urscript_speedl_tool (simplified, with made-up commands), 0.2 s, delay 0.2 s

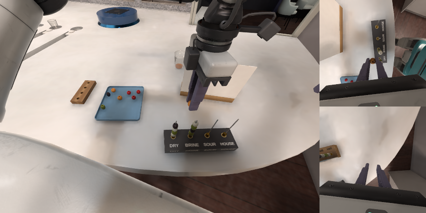R 552 266 287, 0 100 0, 83 0 -55, 30. L 97 265 233, -1 100 0, 8 0 -100, 22. Base. Head 20 51. Camera 444, 0 77 63, 100 0 0

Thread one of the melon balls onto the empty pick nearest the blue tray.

right: speedl(in_tool([0.000, 0.000, 0.000, 0.00, 0.00, 0.00]), a=5)
right: rq_move(195)
left: speedl(in_tool([0.114, 0.068, -0.011, 0.00, 0.00, 0.00]), a=5)
left: rq_move(222)
set_base([0.000, 0.000, 0.00])
set_head([0.00, 0.00])
